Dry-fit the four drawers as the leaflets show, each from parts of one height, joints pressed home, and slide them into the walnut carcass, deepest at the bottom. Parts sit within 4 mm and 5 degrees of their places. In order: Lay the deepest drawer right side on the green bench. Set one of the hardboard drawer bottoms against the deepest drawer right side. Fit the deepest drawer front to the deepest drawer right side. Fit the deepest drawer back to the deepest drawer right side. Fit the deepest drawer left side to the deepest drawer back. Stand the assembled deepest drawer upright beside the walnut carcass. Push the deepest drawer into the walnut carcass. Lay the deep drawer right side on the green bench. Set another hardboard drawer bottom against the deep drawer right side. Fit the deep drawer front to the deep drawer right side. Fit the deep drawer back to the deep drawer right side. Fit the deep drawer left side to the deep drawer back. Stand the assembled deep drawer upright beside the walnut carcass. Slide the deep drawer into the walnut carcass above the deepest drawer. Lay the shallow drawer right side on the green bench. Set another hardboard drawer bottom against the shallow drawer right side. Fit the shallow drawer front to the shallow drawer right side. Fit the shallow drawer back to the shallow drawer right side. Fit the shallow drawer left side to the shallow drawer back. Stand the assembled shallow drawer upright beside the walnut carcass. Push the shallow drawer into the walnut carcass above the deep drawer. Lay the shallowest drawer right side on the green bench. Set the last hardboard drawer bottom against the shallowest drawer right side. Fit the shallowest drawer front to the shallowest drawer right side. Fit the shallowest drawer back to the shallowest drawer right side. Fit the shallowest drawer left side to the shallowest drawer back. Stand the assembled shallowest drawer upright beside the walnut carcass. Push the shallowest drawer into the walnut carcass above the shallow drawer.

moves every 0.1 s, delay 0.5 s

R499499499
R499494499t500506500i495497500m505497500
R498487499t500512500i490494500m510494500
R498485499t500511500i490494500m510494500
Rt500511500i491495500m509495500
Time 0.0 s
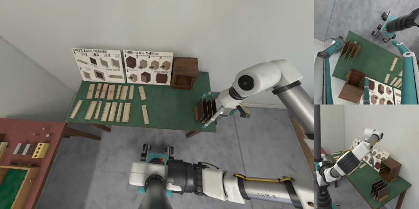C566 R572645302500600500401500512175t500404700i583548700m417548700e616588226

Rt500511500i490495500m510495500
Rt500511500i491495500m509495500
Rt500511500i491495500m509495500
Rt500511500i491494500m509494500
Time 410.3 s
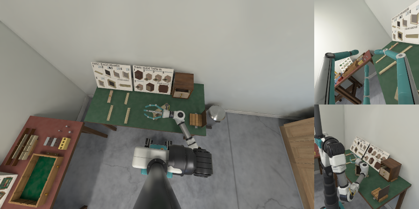C566 R477730338403495523502596530059t500464699i531518699m470518699e578748238

R540523495491520504500e476487450
R539524492491519503500e478485454
R537523490491517502500e480485459
R534522489492516501500e482485463
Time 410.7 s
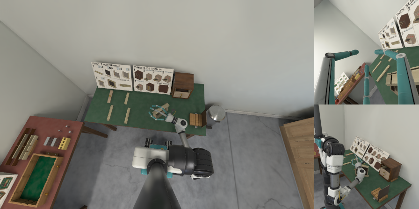C566 R491735342414488550497598519059t500464699i531518699m470518699e568747218

R531520489493514500500
R527519489493512500500
R523515490494510500500
R519512491495508500500
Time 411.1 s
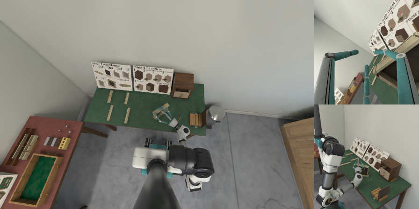C566 R505743341428491569496599509059t500464699i531518699m470518699e561742203

R513509493497506499500
R508506496498504499500
R504503498
hold
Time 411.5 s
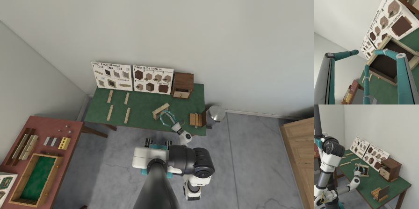C566 R516750338439497579497600501059t500464699i531518699m470518699e556738193

hold
hold
hold
hold
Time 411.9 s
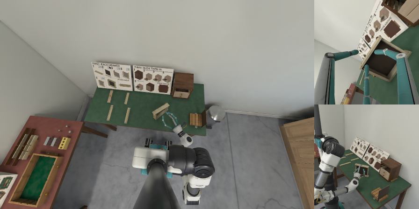C566 R521753337443500582498600499059t500464699i531518699m470518699e554736190

hold
R499499502
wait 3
R499500500
hold
Rt500502500i499499500m500499500
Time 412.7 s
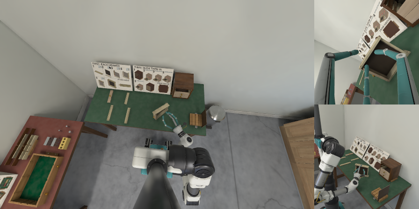C566 R521753337443500582498600499059t500464699i531518699m470518699e554736190

R496502505t500507500i494497500m505496500
R492506511t500512500i490494500m509494500
R489509517499500500500t500512500i490494500m510495500
R488510520t500502500i498499500m502499500
R488509520t500507498i491495498m510495498
R487507519t500502500i497498500m502499500
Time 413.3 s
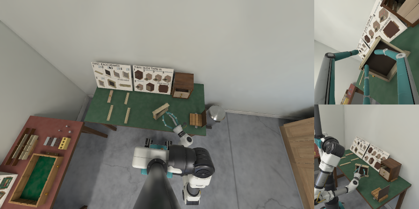C566 R521753337443500582498600499054t500467699i529517699m471517699e554736190

R487504518t500505499i495497499m505497499
R488502517t500498501i502501501m498501501
R489500516t500499501
R490499514
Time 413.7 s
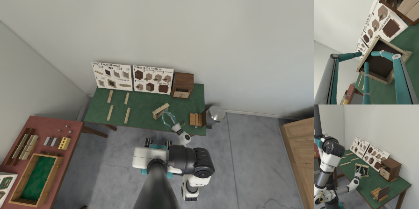C566 R517756343443500582497600498033t500477699i520511699m480511699e553740196

R492499510
hold
hold
hold
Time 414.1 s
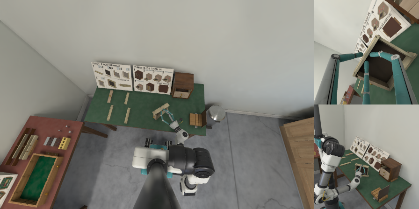C566 R513758349443500582497600498028t500479699i517510699m483510699e552742201

Rt500502500i499500501
Rt500506500i496498501m503498501
Ri496497500
Rt500506499i495497499m504498500
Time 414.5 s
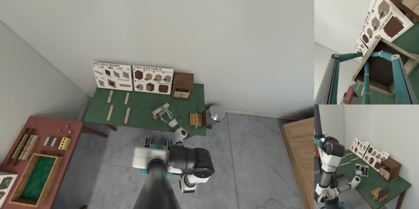C566 R511758351443500582497600498029t500479700i518510699m482511699e552744203

Rt500506500i495497500m505497500
Rm505497500
R499500500t500499500i496497500m505497500
Ri494496499m505497499
Rm505497499
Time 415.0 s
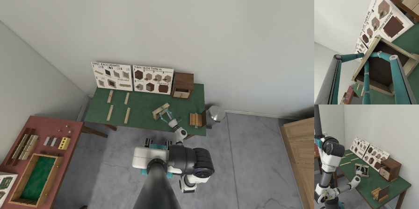C566 R511758351443500582497600498019t500486699i514508700m485509700e552744203

Ri495497500m505497500
Ri496497500m504497500
Ri496497500m504497500
Rt500513496i485491493m514491493
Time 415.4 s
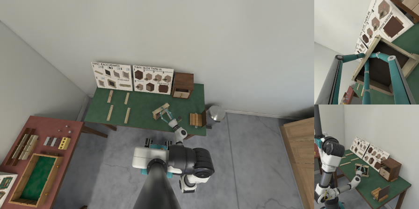C566 R511758351443500582497600498011t500486700i509505700m491506700e552744203

Rt500528488i468481480m532481481
R499499500t500541480i454473466m546473467
R500493498i454473466m545473467
R502487495500501500500t500538481
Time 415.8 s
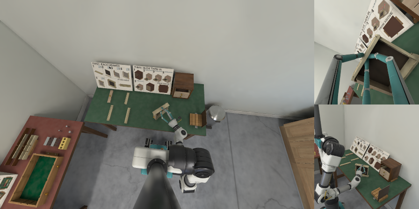C566 R511758351443500582497600498006t500484700i505504701m494504700e552744203

R509486485
R516490474
R520495469496500506500
R520498470490499515500
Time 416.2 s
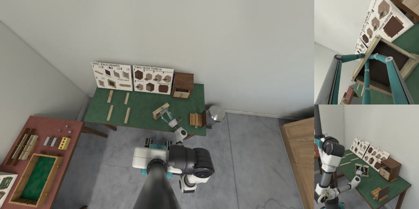C566 R512757351443500582497600498001t500489698i503504699m496504699e552743203

R514499479482499527500
R507499489475499536500
R502499496470499542500
R500499499469498545500
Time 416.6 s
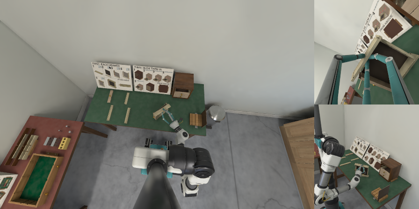C566 R516754344444501583496600496001t500489698i503504699m496504699e555740196

R499499500468499545500
R499499501468499545500
R499499501467499545500
R499499501466499545500
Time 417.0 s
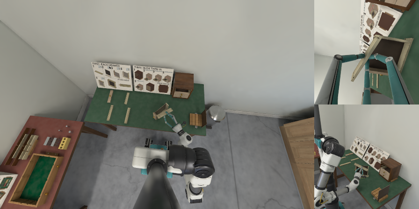C566 R520754339443501582461588472001t500489698i503504699m496504699e563736192

R499499501466498545500
R499499500466498544500
R500499500466498544500
R500499500466499544500
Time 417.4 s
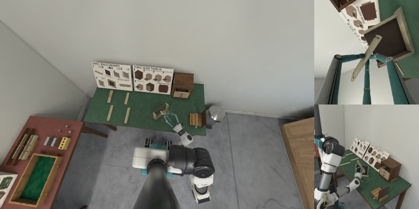C566 R520753339441500581426540446001t500489698i503504699m496504699e574735194

R499499500466499544500
R499499500465499543500
R499499500465498543500
R499499501465498543500
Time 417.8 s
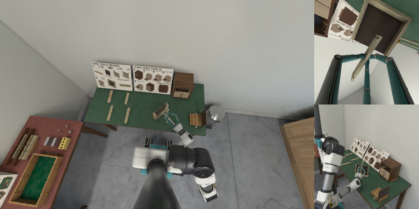C566 R520753339439501579423476441001t500489698i503504699m496504699e585733197

R497499503466498542500
R494500506467499539500
R487500514475499529500
R480501523486499517500
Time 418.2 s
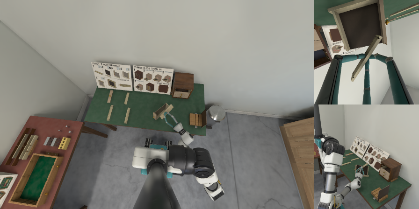C566 R520753339437501578451421462001t500489698i503504699m496504699e594730200

R476501528
R476501528
R482500519
R490500510
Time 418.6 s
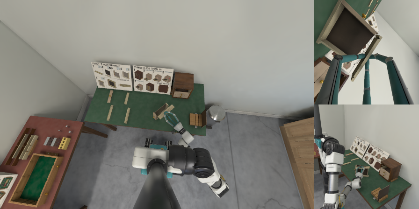C566 R518753341436500577494400496001t500489698i503504699m496504699e599729206

hold
hold
hold
hold
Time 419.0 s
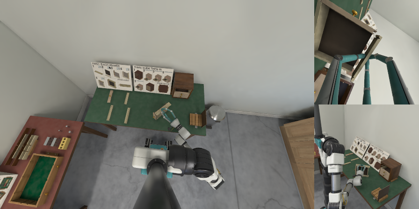C566 R510754349435500576501400500001t500489698i503504699m496504699e595736214

hold
R499499499
hold
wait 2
R499500499501500501500
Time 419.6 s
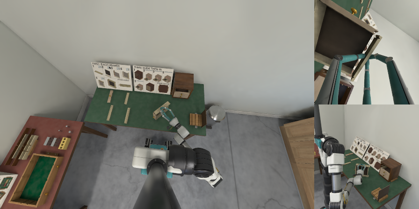C566 R510754350435500576500400500001t500489698i503504699m496504699e595736216

R498501499502500503500
R498502499503499504500
R498502499504499504500
R498501499504499504500
R497502499504499504500
R497502500503499504500
R498504500502499503500
